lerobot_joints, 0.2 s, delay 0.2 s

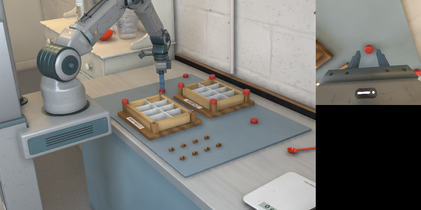R joints -17 58 13 81 -16 43 67, 603 260 48, 0 0 -100, 51 86 0, 46. Torso joints 547. Base. Camera -344 -1343 742, 46 80 -39, 85 -52 -5
{"j1.pos": -17.4, "j2.pos": 58.0, "j3.pos": 13.0, "j4.pos": 80.7, "j5.pos": -16.0, "j6.pos": 43.2, "j7.pos": 67.0, "grip.pos": 41, "t1.pos": 547.2, "forward.pos": 0.0, "left.pos": 0.0, "turn_left.pos": 0.0}

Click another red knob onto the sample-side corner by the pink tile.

{"j1.pos": -18.0, "j2.pos": 60.7, "j3.pos": 12.3, "j4.pos": 79.7, "j5.pos": -16.2, "j6.pos": 41.3, "j7.pos": 67.1, "grip.pos": 41, "t1.pos": 547.2, "forward.pos": 0.0, "left.pos": 0.0, "turn_left.pos": 0.0}
